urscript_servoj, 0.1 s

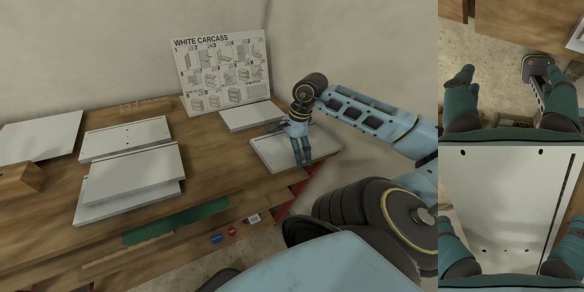R joints 105 109 -101 121 -92 95 -154, 313 -470 11, 0 0 -100, 97 -24 0, 112, tips 19 -94 113, 19 93 114, -19 94 113, -19 -93 114. L joints 159 63 -136 92 -63 108 -69, 415 390 237, 0 0 -100, 0 -100 0, 112, tips 19 66 131, 19 -66 131, -19 -66 131, -19 66 131. Torso joints 577. Base. Head -35 46. Camera 118 -46 438, 57 -40 -72, -57 -82 0
servoj([1.8302, 1.9107, -1.7544, 2.1086, -1.6127, 1.6634, -2.6941]) # right
rq_move(0) # right
set_thumb([0.019, -0.094, 0.113]) # right
set_index([0.019, 0.093, 0.114]) # right
set_middle([-0.019, 0.094, 0.113]) # right
set_ring([-0.019, -0.093, 0.114]) # right
servoj([2.7808, 1.0970, -2.3731, 1.6039, -1.0919, 1.8866, -1.1965]) # left
rq_move(0) # left
set_thumb([0.019, 0.066, 0.131]) # left
set_index([0.019, -0.066, 0.131]) # left
set_middle([-0.019, -0.066, 0.131]) # left
set_ring([-0.019, 0.066, 0.131]) # left
set_torso([0.577])
set_base([0.000, 0.000, 0.0000])
set_head([-0.6113, 0.8058])

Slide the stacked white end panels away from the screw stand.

servoj([1.8460, 1.9012, -1.7040, 2.1057, -1.5819, 1.7227, -2.6887]) # right
set_thumb([0.019, -0.093, 0.114]) # right
set_middle([-0.019, 0.093, 0.114]) # right
set_ring([-0.019, -0.094, 0.113]) # right
set_base([0.000, 0.000, 0.0004])
